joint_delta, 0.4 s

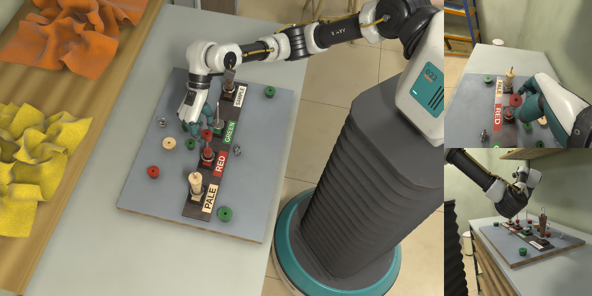R joints 16 42 104 70 -81 1, 474 -309 180, -14 35 -92, 93 36 0, 14, tips 15 26 124, 15 66 125, 7 45 63, -10 43 56, -22 41 51. Torso joints 442. Base. Camera 754 261 1162, -26 -44 -86, -86 50 0

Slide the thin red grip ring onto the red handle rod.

R472451444461537430486t500502500i500498500m500500500r500500500l500500500 B500500500
